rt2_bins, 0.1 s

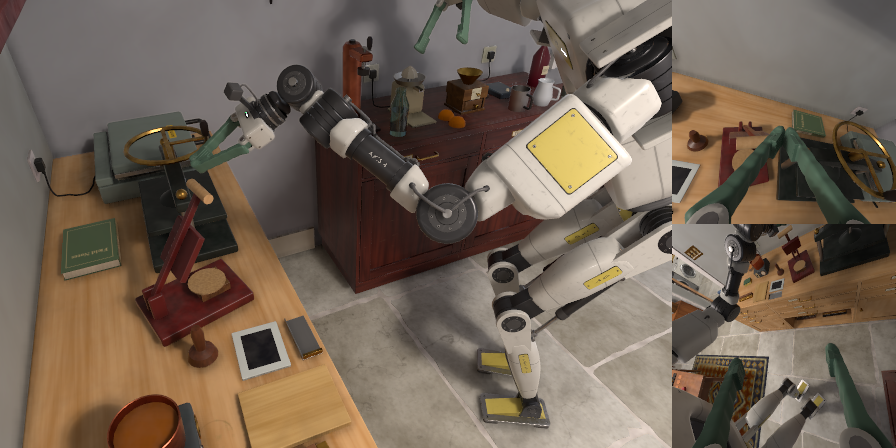R 405 -87 454, 21 65 -73, 68 -63 -37, 124. L 865 361 325, 79 30 -53, 48 -85 23, 0. Camera 455 1117 770, 14 -79 -59, -99 -17 -1

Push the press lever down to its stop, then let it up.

0 128 128 128 128 128 128 0 136 136 121 128 128 128 254
